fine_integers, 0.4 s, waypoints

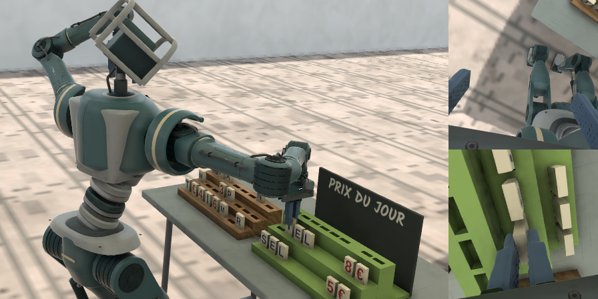R 316 -422 118, -1 1 -100, -95 30 1, 11. L 268 277 434, 1 0 -100, 0 -100 0, 110. Base. Camera -1053 -1325 846, 72 62 -31, 66 -75 4
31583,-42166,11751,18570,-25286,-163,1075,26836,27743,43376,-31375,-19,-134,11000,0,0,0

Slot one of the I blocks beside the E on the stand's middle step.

31585,-42164,10801,18504,-25459,-64,0,26852,27695,43361,-31411,-18,0,11000,18,-27,0
